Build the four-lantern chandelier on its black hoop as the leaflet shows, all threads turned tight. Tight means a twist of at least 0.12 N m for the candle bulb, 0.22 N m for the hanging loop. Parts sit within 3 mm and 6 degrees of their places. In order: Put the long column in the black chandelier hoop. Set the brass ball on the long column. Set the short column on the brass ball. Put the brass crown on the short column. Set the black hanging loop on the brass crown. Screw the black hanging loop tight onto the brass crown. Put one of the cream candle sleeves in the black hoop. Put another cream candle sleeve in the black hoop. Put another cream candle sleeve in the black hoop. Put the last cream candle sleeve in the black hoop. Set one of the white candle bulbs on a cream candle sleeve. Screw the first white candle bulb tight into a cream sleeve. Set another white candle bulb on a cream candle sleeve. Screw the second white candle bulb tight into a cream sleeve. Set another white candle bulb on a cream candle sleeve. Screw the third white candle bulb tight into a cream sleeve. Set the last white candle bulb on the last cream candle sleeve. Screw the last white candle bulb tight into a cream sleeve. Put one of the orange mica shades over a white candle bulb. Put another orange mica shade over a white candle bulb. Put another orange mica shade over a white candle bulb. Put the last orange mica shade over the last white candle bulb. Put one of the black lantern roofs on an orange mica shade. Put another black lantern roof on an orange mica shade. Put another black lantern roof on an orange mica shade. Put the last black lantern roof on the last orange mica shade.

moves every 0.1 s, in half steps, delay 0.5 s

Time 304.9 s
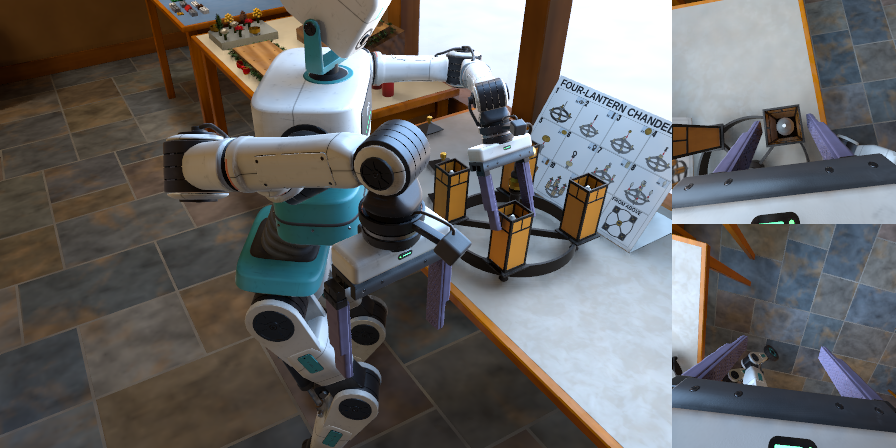C536 R513646380500600500416500446128e452601419 L585691507520591462411500454079e572645607

L442452590503494503500
L454464611503494503500
L469480624503496503500
L485496632
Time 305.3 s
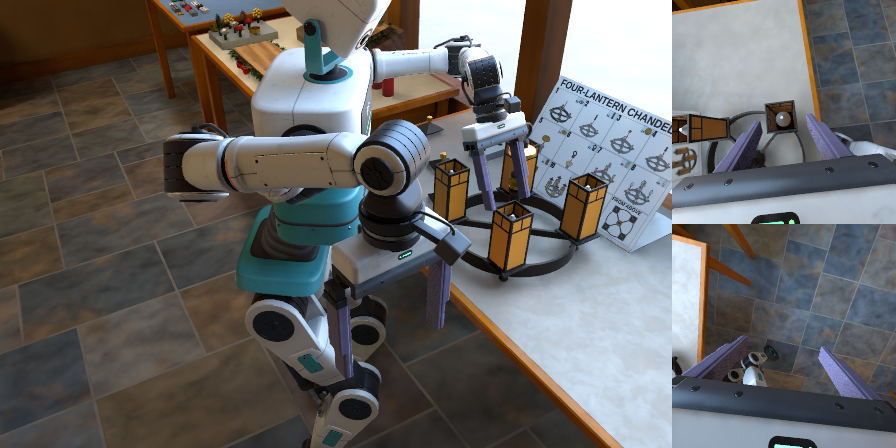C536 R513646380500600500416500446128e452601419 L579680512521591464413500451079e571639610

L497508633
L505520632503500503500e411522628
L509528630
L510536627501498502500
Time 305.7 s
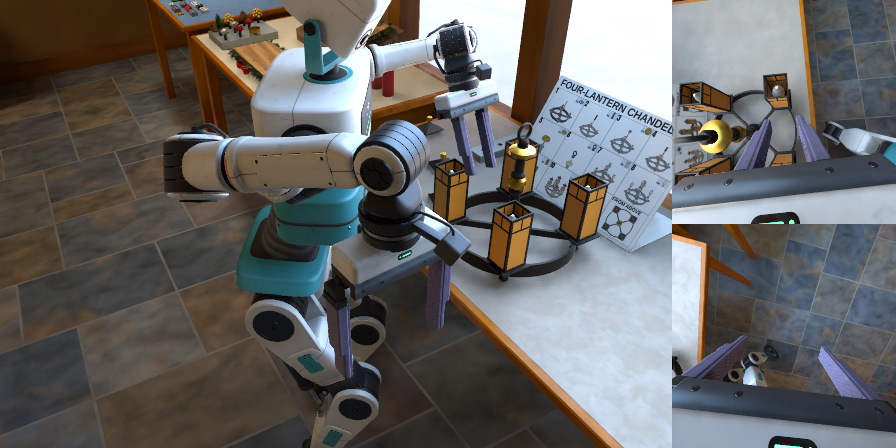C536 R513646380500600500416500446128e452601419 L569671533522592466415501447044e566636628

L510542627
L508550624
L505556618502498499500
L503562617502494499500
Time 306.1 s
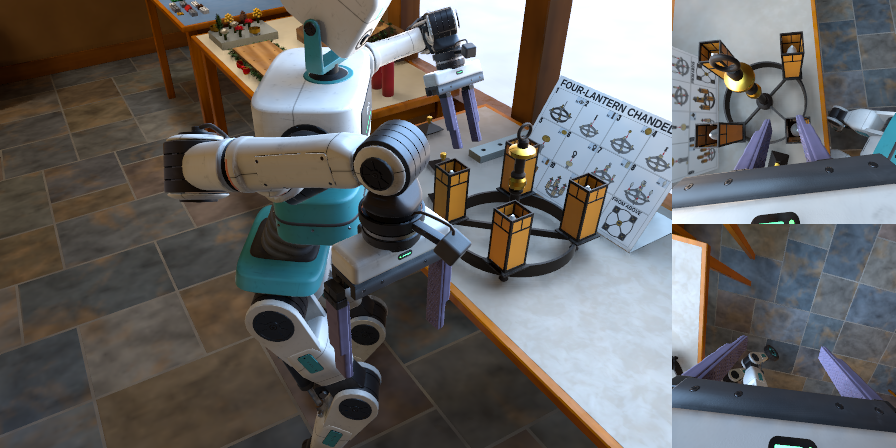C536 R513646380500600500416500446128e453601419 L568673561521592467415500447044e547641656

L499566615500494500500
L496570612499494498500
L492574607499494498500e406470497
L488578600499494498500
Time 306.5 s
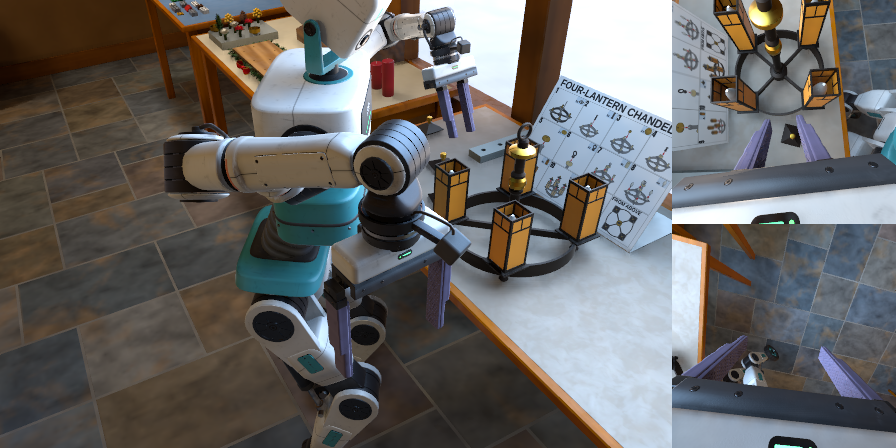C536 R513645380500600500416500446128e453601419 L570683589521592467416499446044e514641674

L489576591499492498500
L486562570
L488544547502496499500
L494528529502496499500
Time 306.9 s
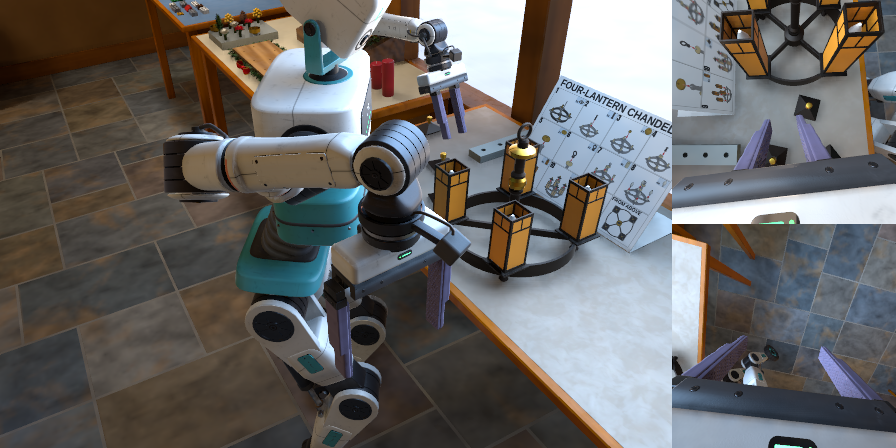C536 R513645380500600500416500446128e452601419 L570698613523591467419499442044e489633676

L497516517
L499508507
hold
L500500500500500500500
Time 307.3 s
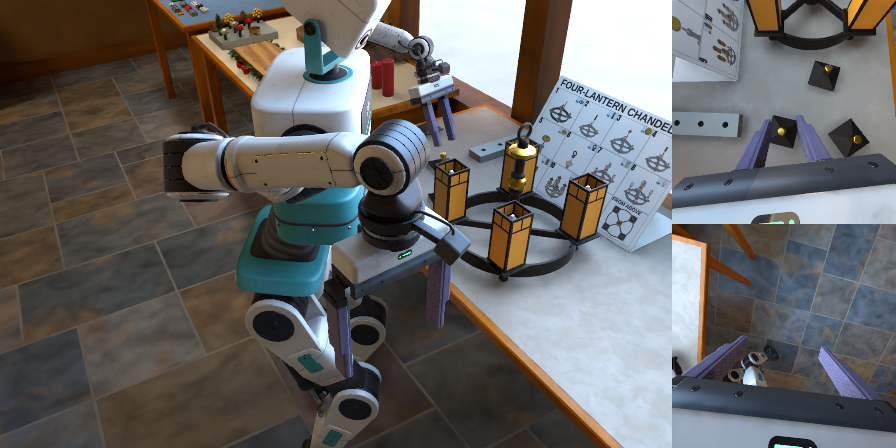C536 R513645380500600500416500446128e452601419 L567713631525591466421499439044e481630675

hold
L499502498
L502514495
L505528491
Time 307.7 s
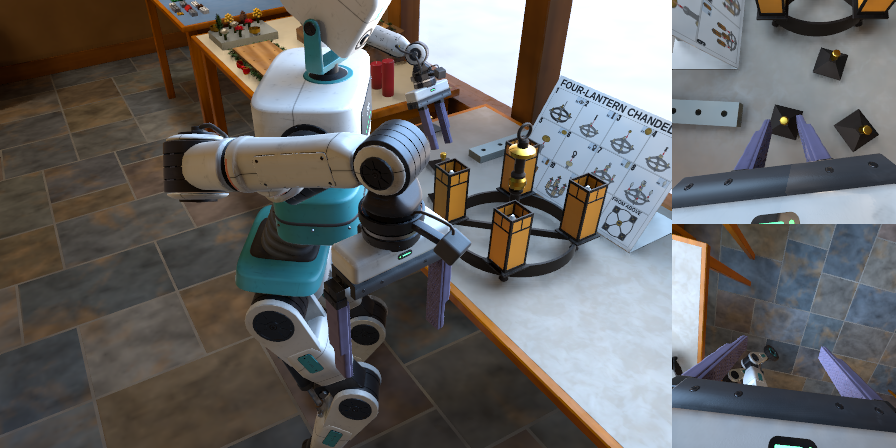C536 R513645380500600500416500446128e452601419 L566716634526591467422500438044e481630675

L507534492
L506530493500500500460
L503518497500500500460
L502506499500500500460
hold
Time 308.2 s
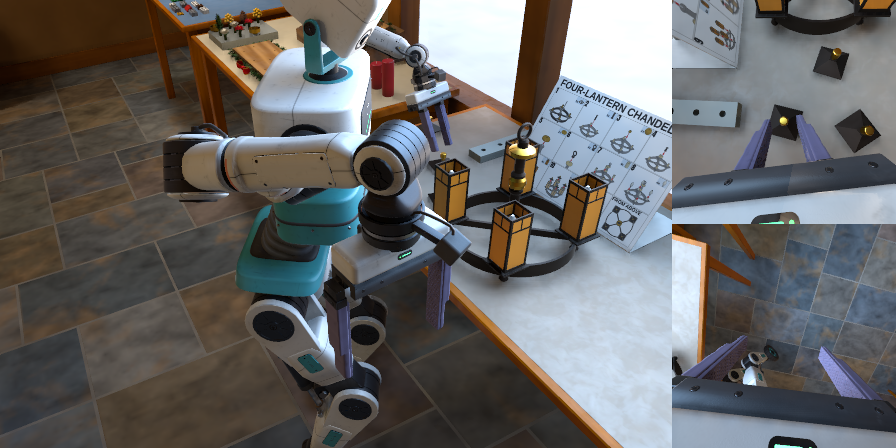C536 R513646380500600500416500446128e452601419 L567719633526591467422500438044e482630675

hold
L500500500499500498474
hold
L500500500500500500500
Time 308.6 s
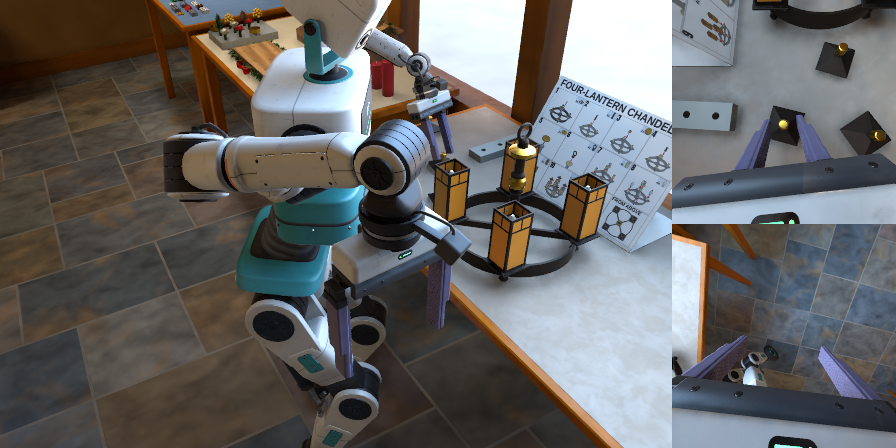C536 R513645380500600500416500446128e452601419 L568724632526591467422500438044e485631676

hold
hold
L501482497
L504462494500498500500
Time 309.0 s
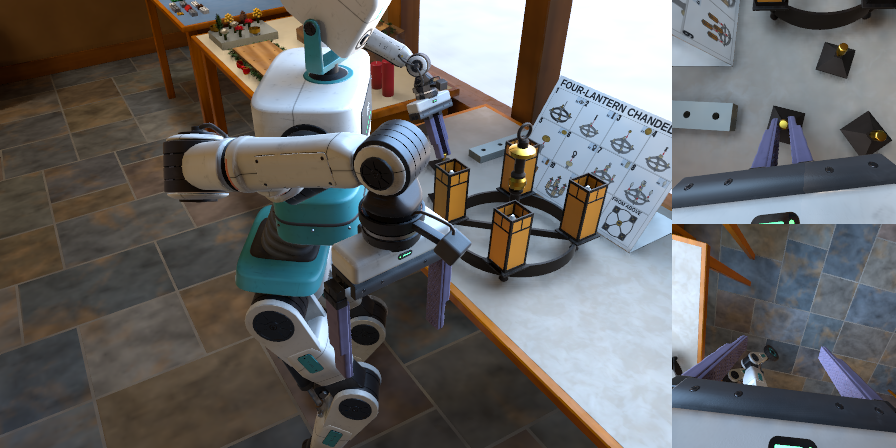C536 R513645380500600500416500446128e452601419 L568724632527590467422500438016e485631675

L512436483500496500500
L523414472500494500500e498508501
L532398459500494500500e515518504
L540388449500494500500
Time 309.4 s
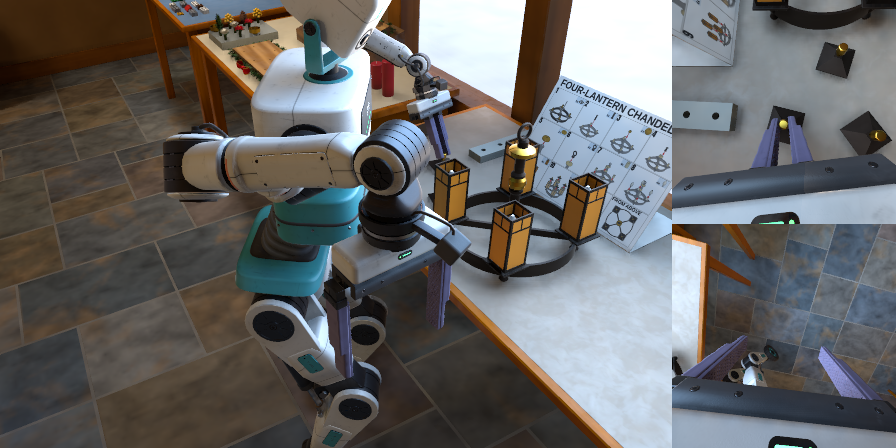C536 R513645380500600500416500446128e452601419 L568722632526591467422500438016e485631675

L545388440500494500500
L550392436498494501500
L554400429498494501500
L557406423499496498500
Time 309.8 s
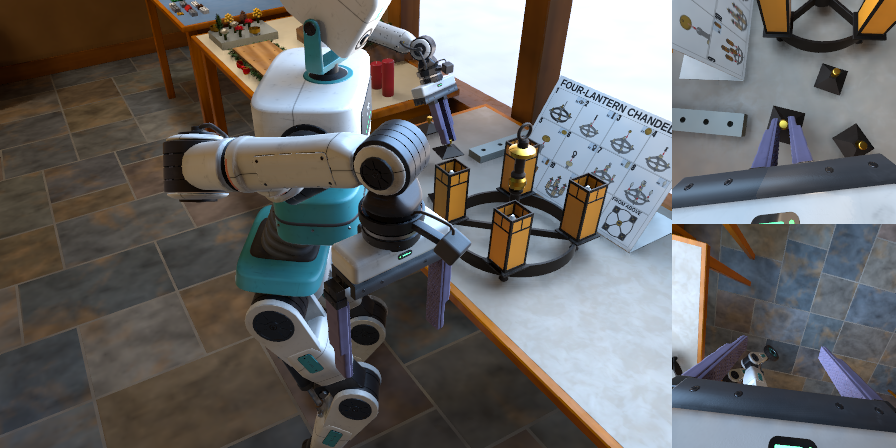C536 R513646380500600500416500446128e453601419 L572705626528591468424500434016e485632676

L562418415499494498500e649524461
L568430408499494498500e650508443
L571444400499494498500e641496427
L573460394499494498500e625492417
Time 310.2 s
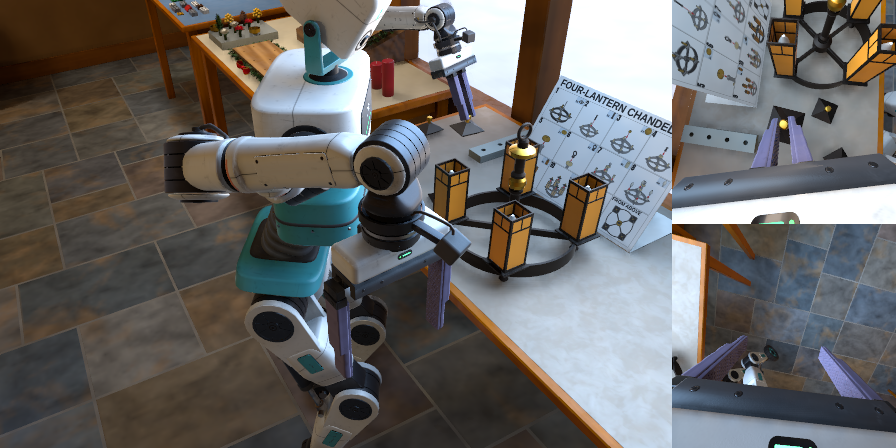C536 R513645380500600500416500446128e453601419 L583681612528591470428500431016e505639676

Re500500500 L576478393499494498500e606488410
L578496392499494498500e588488409
L577514390499496498500
L575530394499496498500
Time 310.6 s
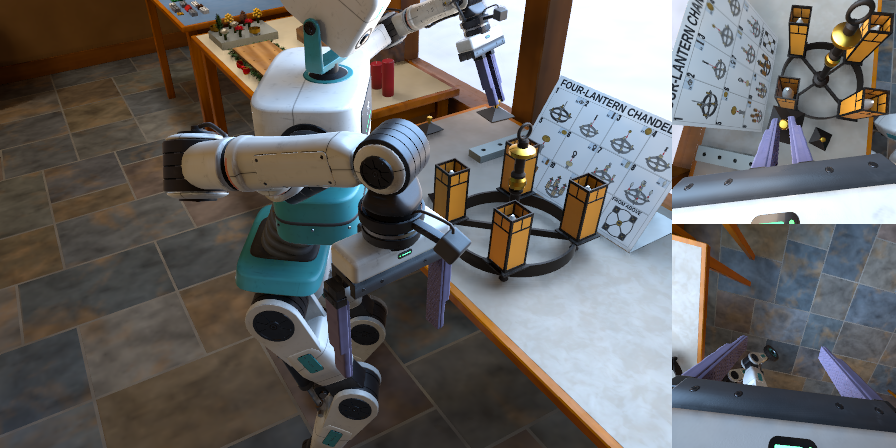C536 R513646380500600500416500446128e452601419 L597665593530591471431500428016e537642664

L566540408498496496500
L556542426498496496500
L539532450
L523522472
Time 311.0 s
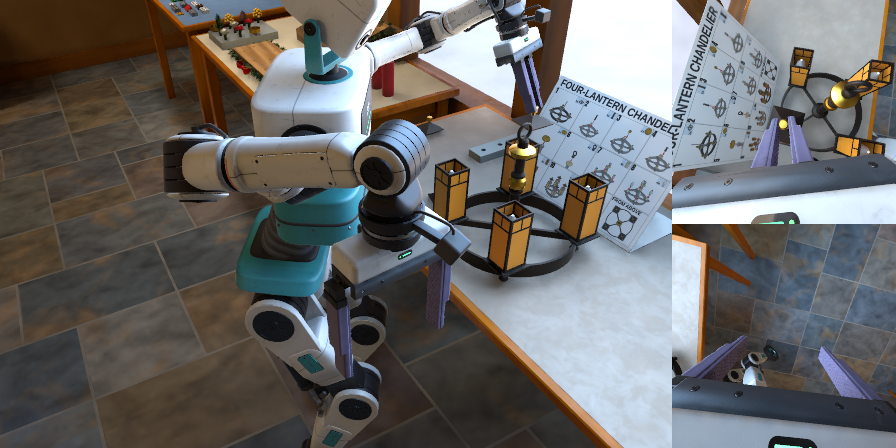C536 R513645380500600500416500446128e452601419 L614663569530591472434500425016e558639643

L508512490
hold
hold
hold
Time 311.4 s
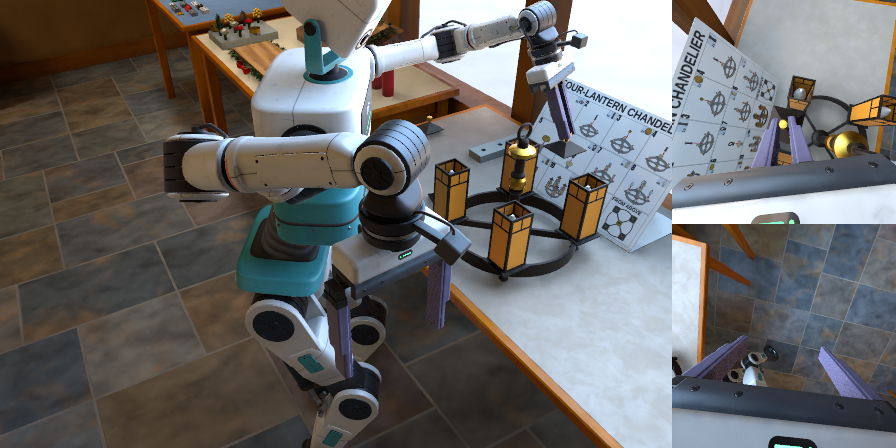C536 R513646380500600500416500446128e452601419 L626671552532591473436500423016e567641628

L503500488
L507500473
L512500453500498500500
L517500440
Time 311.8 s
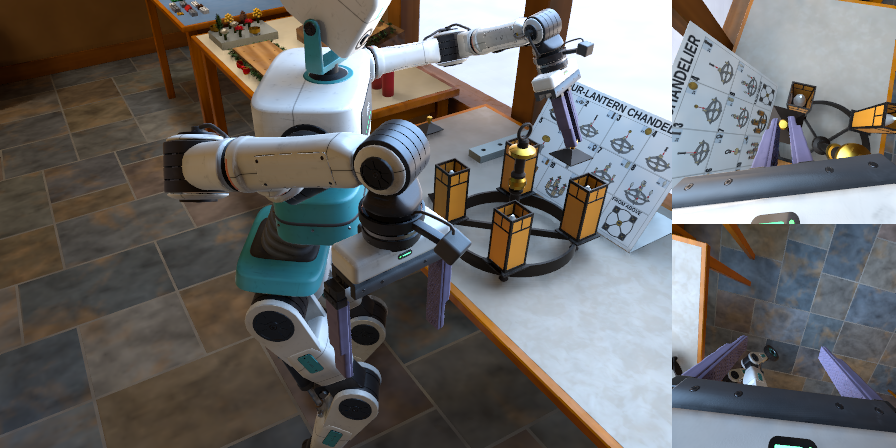C536 R513645380500600500416500446128e452601419 L627672551533591473436500423016e567641627

L519500434
L517502440
L510506460
L506510480
